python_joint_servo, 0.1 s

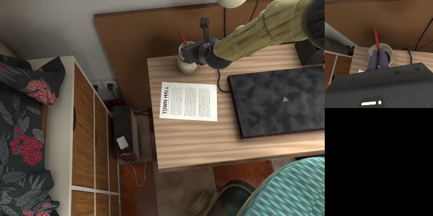R joints -59 63 14 96 29 -24 147, 323 611 117, 32 60 -73, 88 -47 1, 7. Torso joints 736. Camera -125 360 841, 27 24 -93, 63 -78 -2
arm.servo_j([-1.031, 1.093, 0.236, 1.669, 0.499, -0.420, 2.572])
arm.gripper.move(0.007)
torso.move(0.736)

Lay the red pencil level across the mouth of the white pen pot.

arm.servo_j([-1.027, 1.099, 0.239, 1.669, 0.493, -0.425, 2.574])
arm.gripper.move(0.000)
